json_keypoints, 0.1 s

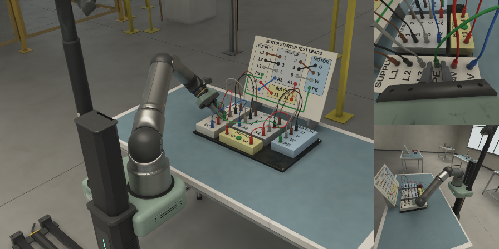R 627 181 917, 11 -78 -62, -99 -13 -1, 20. Base. Camera -710 -1002 1888, 60 63 -49, 70 -71 -7
{"arm": {"points": [613.2, 274.8, 990.8, 646.2, 184.0, 916.8, 606.8, 178.7, 916.5]}, "base": [0.0, 0.0, 0.000]}

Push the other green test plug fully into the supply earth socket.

{"arm": {"points": [613.4, 274.9, 990.6, 636.6, 182.8, 916.6, 616.8, 180.1, 916.4]}, "base": [0.0, 0.1, 0.000]}
